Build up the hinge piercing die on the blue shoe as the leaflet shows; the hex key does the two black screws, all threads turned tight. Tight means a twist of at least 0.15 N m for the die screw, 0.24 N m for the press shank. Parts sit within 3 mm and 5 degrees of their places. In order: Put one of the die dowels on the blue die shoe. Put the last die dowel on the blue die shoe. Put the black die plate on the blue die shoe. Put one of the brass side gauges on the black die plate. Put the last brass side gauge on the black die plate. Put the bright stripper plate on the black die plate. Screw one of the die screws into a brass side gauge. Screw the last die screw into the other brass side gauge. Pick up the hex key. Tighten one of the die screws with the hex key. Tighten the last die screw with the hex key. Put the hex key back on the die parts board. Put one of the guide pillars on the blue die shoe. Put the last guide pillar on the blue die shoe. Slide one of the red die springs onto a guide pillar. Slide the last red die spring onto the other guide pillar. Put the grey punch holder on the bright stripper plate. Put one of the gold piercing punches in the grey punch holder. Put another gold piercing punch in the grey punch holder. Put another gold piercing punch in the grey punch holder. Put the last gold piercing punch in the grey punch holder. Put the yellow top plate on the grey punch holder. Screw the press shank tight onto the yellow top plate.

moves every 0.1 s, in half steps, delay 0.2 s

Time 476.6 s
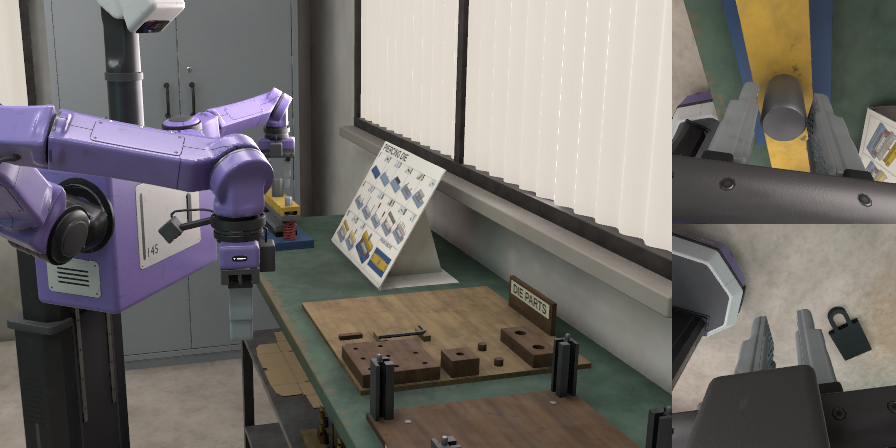C515 R466609522500600500512500401022e383542520 L460624825500600500600500510040e409579759

L500500500500486500500
hold
hold
hold
L500500500500500500460
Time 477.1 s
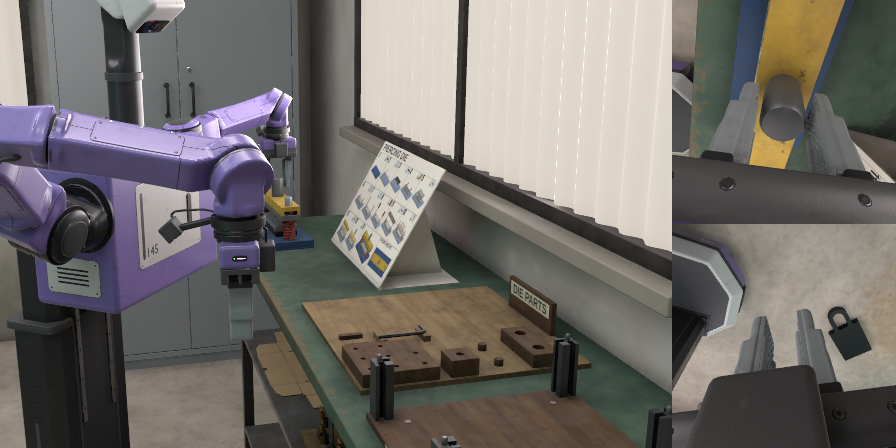C515 R466609522500600500512500401022e383542520 L460624825500600500594500535040e409581759

hold
hold
hold
L500500500500504500500
L500500500500536500500
L501500499500578500500
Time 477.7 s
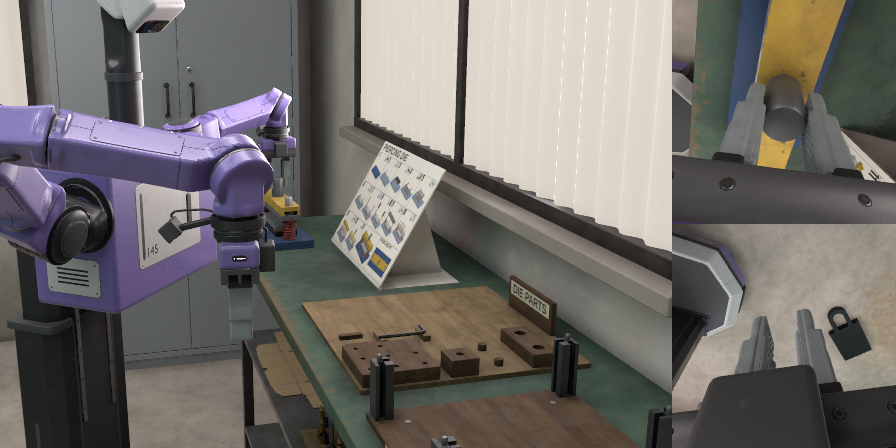C515 R466609522500600500512500401022e383542520 L459624825500600500594500535031e409581759

L501500499501614501500
L501500499501630501500
L501500499501636501500
L500500500500488500500
hold
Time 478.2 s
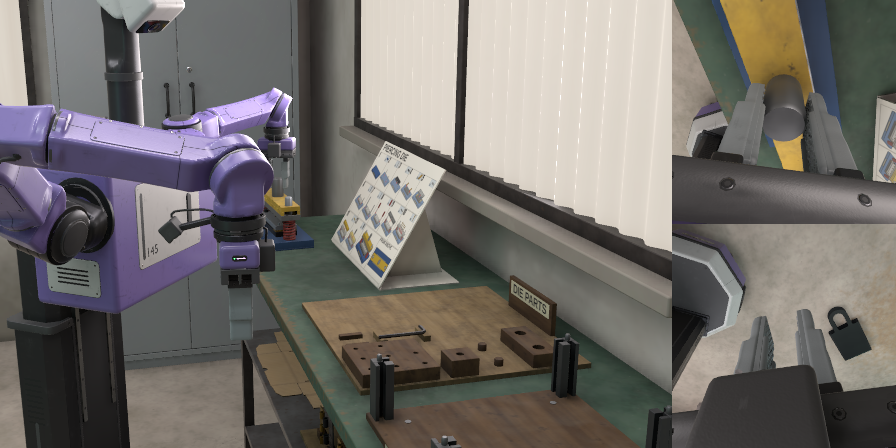C515 R466609522500600500512500401022e383542520 L460624825500600500597500477031e409579759

hold
hold
hold
L500500500500512500500
L500500500500530500500
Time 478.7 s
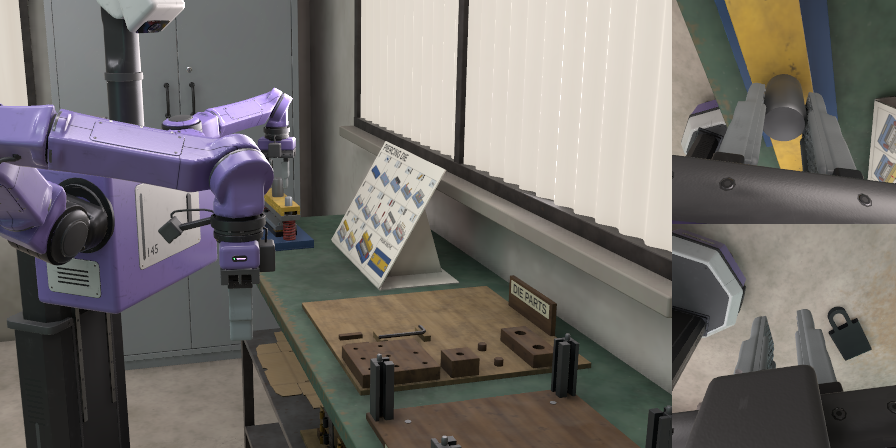C515 R466609522500600500512500401022e383542520 L460624825500600500600500491031e409579759

L500500500500544500500
L500500500500550500500
L500500500500552500500
L500500500500550500500
L500500500500538500500
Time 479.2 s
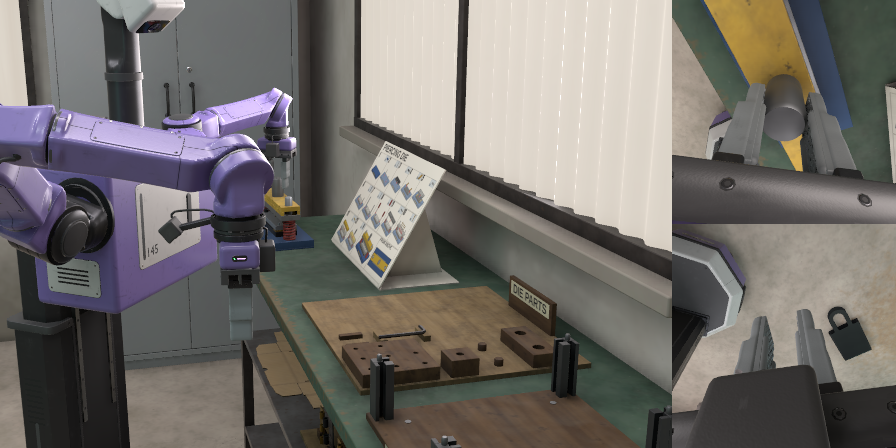C515 R466609522500600500512500401022e383542520 L460624825500600500596500470031e409578759

hold
hold
L499500499
hold
hold
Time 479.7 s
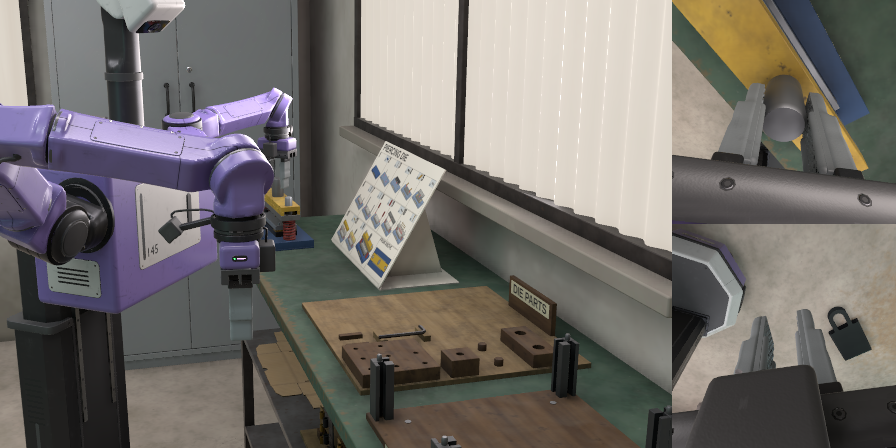C515 R466609522500600500512500401022e383542520 L460624825500600500589500454032e409577759

L499500499500504500519
hold
hold
hold
hold
hold
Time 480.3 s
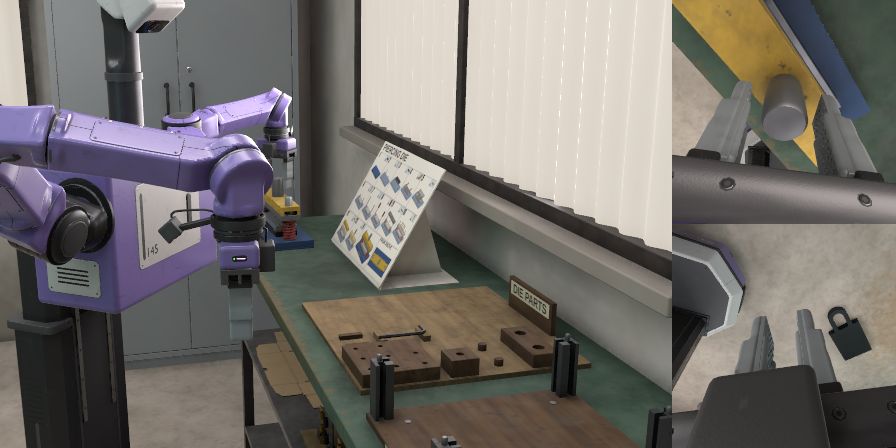C515 R466609522500600500512500401022e383542520 L460624825500600500588500452051e408577759

L500488500
L500468500
L503444497
L503424492
L509414478
L516408461
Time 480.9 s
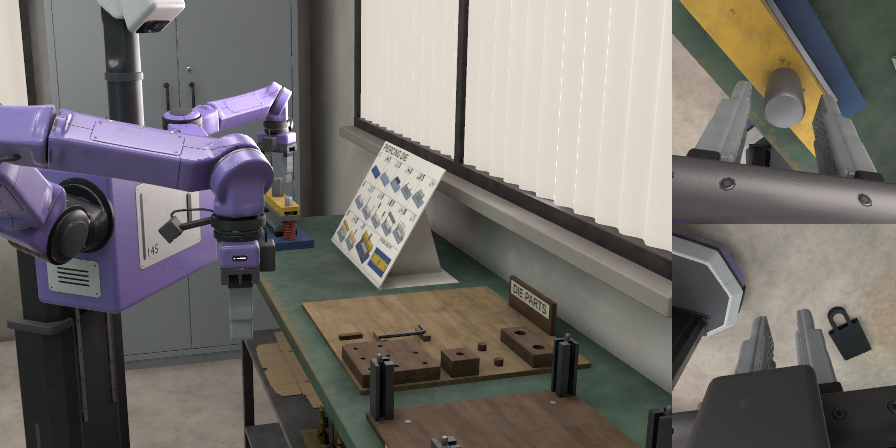C515 R466609522500600500512500401022e383542520 L460619825500600500588500452051e409575759

L523412449
L526416443
L525430450
L519446461
L512466472
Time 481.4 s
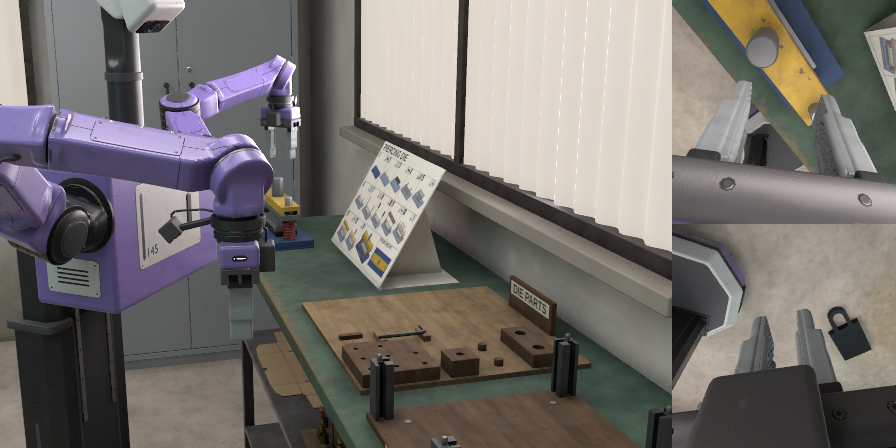C515 R466609522500600500512500401022e383542520 L463601817500600501588500452051e408566756

L506482486
hold
hold
hold
hold
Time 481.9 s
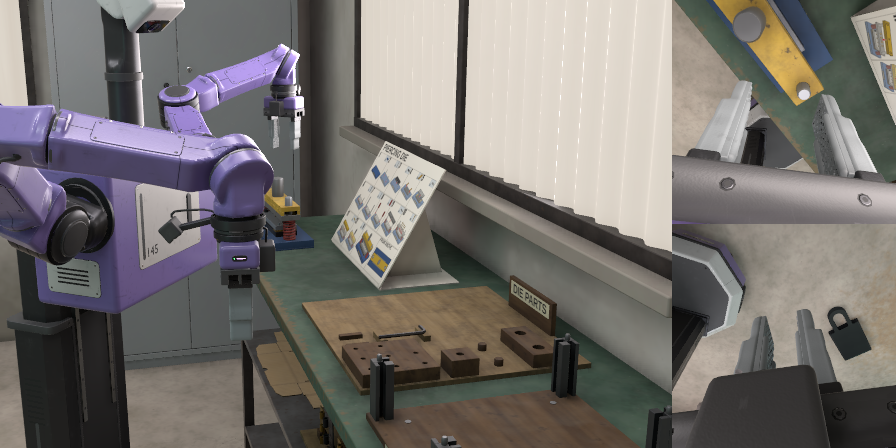C515 R466609522500600500512500401022e383542520 L465595813500600500588500452051e408562755

hold
hold
L500502500
hold
hold
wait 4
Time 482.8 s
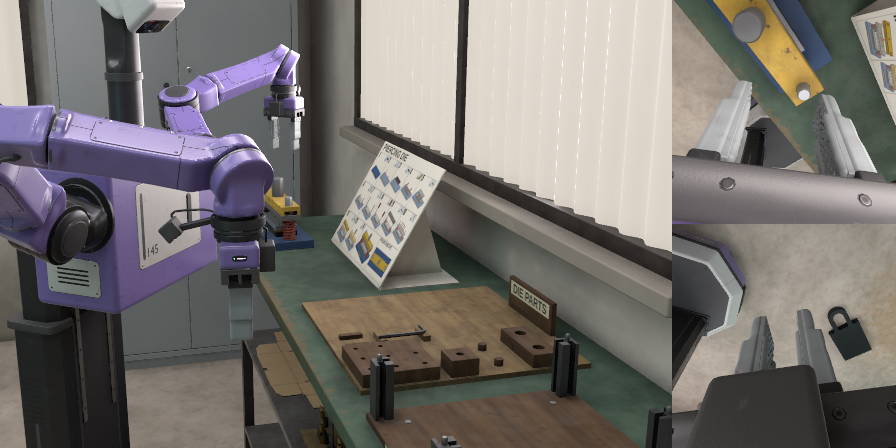C515 R466609522500600500512500401022e383542520 L465595813500600500588500452051e408562755

hold
hold
hold
hold
